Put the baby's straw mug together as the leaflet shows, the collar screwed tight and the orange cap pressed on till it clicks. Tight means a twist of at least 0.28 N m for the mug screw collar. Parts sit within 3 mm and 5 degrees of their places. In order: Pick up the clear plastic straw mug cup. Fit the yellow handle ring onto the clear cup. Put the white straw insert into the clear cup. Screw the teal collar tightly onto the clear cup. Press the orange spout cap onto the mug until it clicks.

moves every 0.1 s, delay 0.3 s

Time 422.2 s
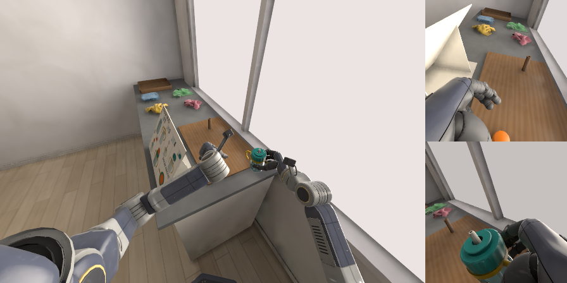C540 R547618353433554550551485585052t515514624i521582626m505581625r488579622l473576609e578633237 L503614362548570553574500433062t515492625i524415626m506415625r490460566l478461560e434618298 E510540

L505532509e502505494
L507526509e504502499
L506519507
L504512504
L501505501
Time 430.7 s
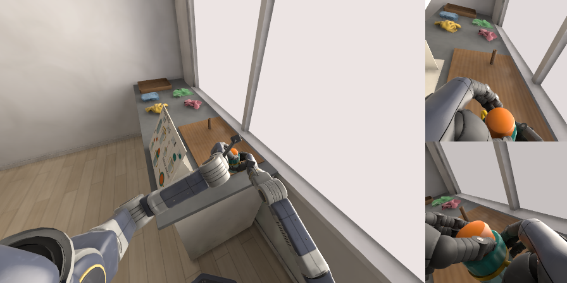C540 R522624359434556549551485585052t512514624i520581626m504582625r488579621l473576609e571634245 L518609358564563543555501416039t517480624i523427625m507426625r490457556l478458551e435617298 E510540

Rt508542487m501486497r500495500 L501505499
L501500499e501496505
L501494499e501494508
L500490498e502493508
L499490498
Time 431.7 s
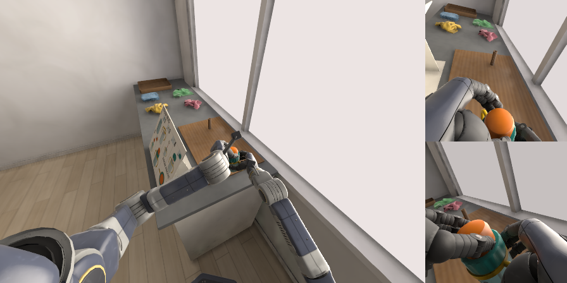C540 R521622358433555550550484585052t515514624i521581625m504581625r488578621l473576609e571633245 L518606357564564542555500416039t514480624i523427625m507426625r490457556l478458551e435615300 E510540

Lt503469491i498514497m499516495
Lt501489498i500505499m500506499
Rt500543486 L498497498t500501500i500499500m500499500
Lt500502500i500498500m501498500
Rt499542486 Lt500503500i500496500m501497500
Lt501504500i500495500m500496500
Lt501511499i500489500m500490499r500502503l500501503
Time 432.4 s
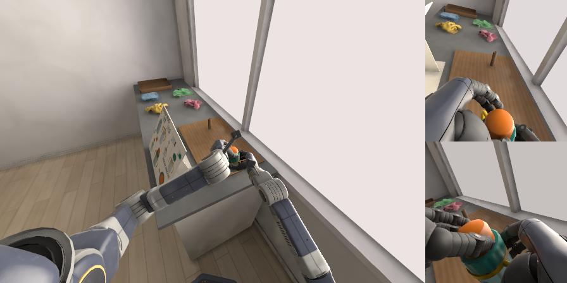C540 R521622358433555550550484585052t514514624i521581625m504581625r488578622l473576609e571633245 L518605357564564542555501416042t514482625i524427625m506424626r490457556l478458551e435615301 E510540

Li500493500m500493499r500501503
L500499499t501505500i500495500r500502507l501502506
L497496497t501500500r500501504l501501503
Rt505542487r501494499 L493491494l500500502
L489483491t500498500r500500502l500500502
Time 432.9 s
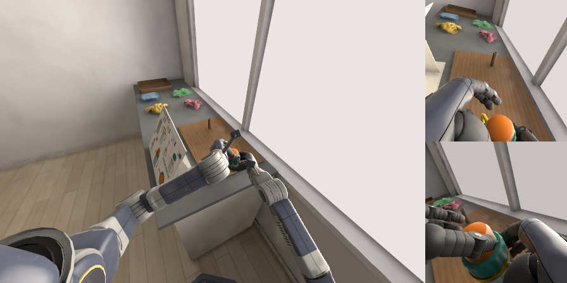C540 R521623358433556550550484585052t510514624i521581625m504582625r487580622l473576609e571633245 L518605357564564542555500416062t514493624i524416625m507415625r490458559l478460553e435615301 E510540

L487475490m499500500
R500499500 L489469492r500500502e500485514
R502499504500501501500 L491465495r500500502l500500502e502480518
R506498513499503502500 L488464499e501479517
R510498522499504503500t506542487 L481465503e496481513
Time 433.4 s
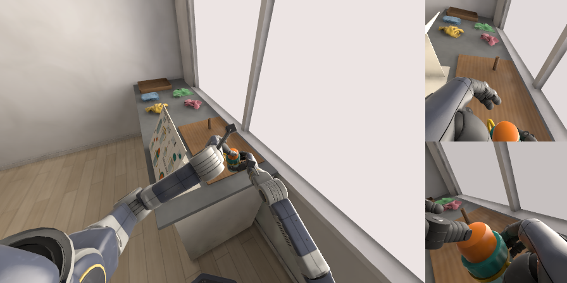C540 R521623358433556550550484585052t510514624i521581625m504582625r488580622l473576609e571634245 L513596354564564542555500416061t515491624i524416625m506415625r490459564l478461558e434614302 E510540

R514502531498506504500 L472469503r500501501l501500501e489485507
R517507537498507506500 L466473501e483489503
R517512538498507506500 L463475498e481491500
R516518534498507505500 L464477495e482492499
R512521525499506504500 L470481493e485493499
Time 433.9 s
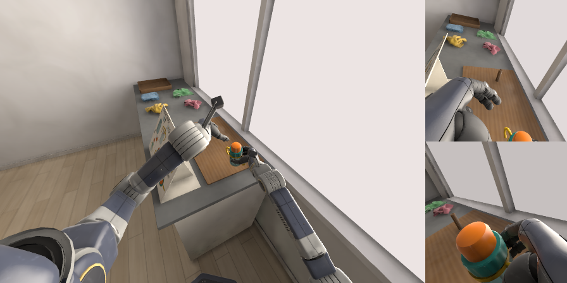C540 R526624370434553553557490581052t511514624i521581625m504582625r488579622l473576609e574630253 L502578354564564542555500416060t515491624i524416625m506415625r490460566l479461560e432604309 E510540

R508524516 L478485493e489494499
R504522507500502501500 L487491495e494496499
R502518501 L495496497
R500514498 L499498498
R500508499
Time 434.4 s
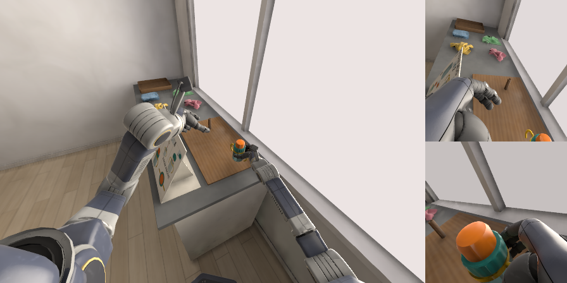C540 R533635385435550558565496576052t511514624i521581625m504582625r488579622l473576609e574627262 L486568352564564542555500416060t515491624i524416625m506415625r490460566l479461560e424599309 E510540

R500504499
R500504498
hold
hold
Rt502533492i499482497m500490498r500496500
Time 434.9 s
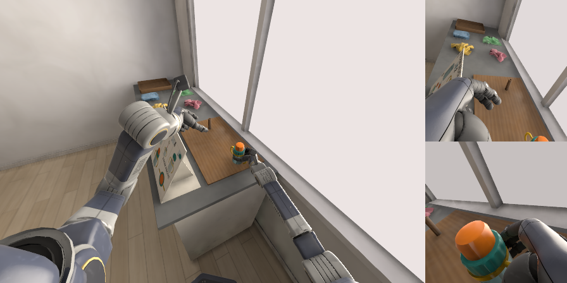C540 R533640386436549559566496575052t513514624i521581625m504582625r488579621l473576609e572628261 L486568352564564542555501416060t515491624i524416625m506415625r490460566l479461560e423599309 E510540

R500502498t500512499i500494500m500496500r500499500
Rt500499500i500501500m500501500r500501500l500501500
Rt499498500i500502500m500502500r500502500l500503500
Rt499497500i500503500m500503500r500504500l500504500
Rt499496500i500503500m500504500r500505500l500505500
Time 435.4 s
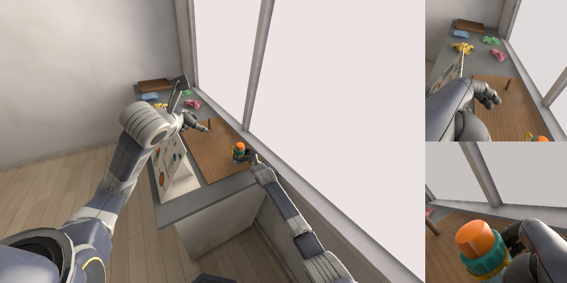C540 R534640386436549559566496575054t514513624i521582626m504582626r488579622l473576609e572628261 L486568352564564542555500416060t515491624i524416625m506415625r490460566l479461560e423599309 E510540

Rt500487500i500511500m500511500r500511500l500510500
R501499498t501485500i500513500m500514500r500514500l500514498
R503497496t501489500m500509500
R506494493t501496500i500502500m500502500l500508497
R512490489t501500500
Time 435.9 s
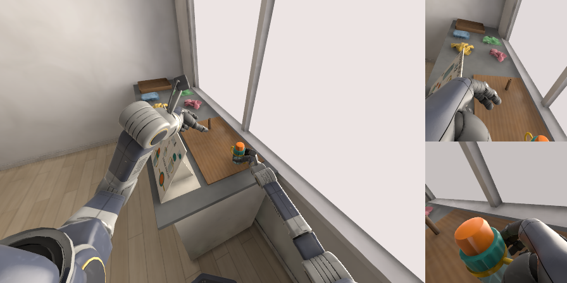C540 R533641385436550558566496575072t513504624i521592626m504591626r488588622l472587610e572628261 L486568352564564542555500416060t515491624i524416625m506415625r490460566l479461560e423599309 E510540

R517486485
R519481482
R520477481e514500487
R520471481
R519466482
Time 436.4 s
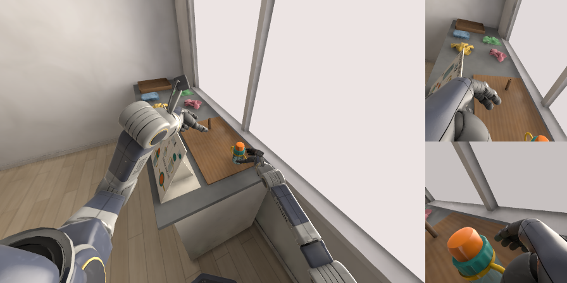C540 R539636380436550559566496575084t515497624i521597626m504596626r488597622l472597606e575629256 L486568352564564542555500416060t515491624i524416625m506415625r490460566l479461560e423599309 E510540

R517465484
R516467486
R512475489
R508484493e510495501
R503492496
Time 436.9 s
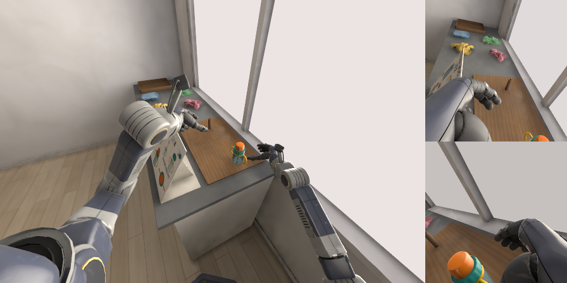C540 R550619371436550559566496575084t515497624i521597626m504596626r488597622l472597606e581629251 L486567352564564542555500416060t515491624i524416625m506415625r490460566l479461560e423599309 E510540

hold
hold
hold
hold
hold
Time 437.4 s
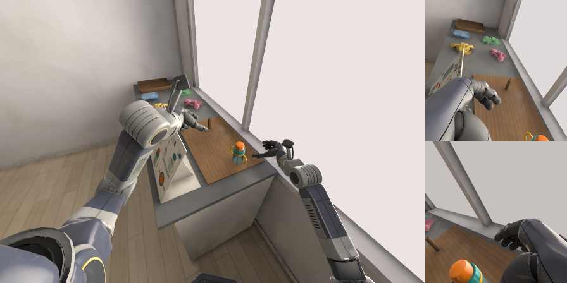C540 R553613368436550558566496575084t515497624i521597626m504596626r488597622l472597606e584627250 L486567352564564542555500416060t515491624i524416625m506415625r490460566l479461560e423599309 E510540

hold
hold
hold
R500499499
hold
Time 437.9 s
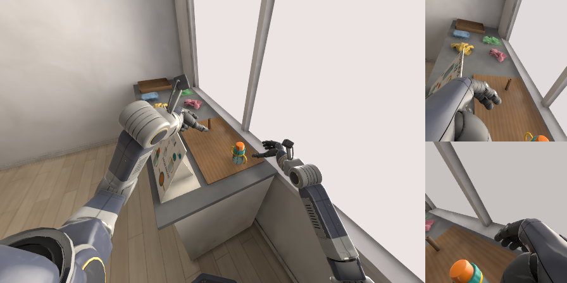C540 R553613368436550558566496575084t515497624i521597626m504596626r488597622l472597606e584627250 L486567352564564542555500416060t515491624i524416625m506415625r490460566l479461560e423599310 E510540

hold
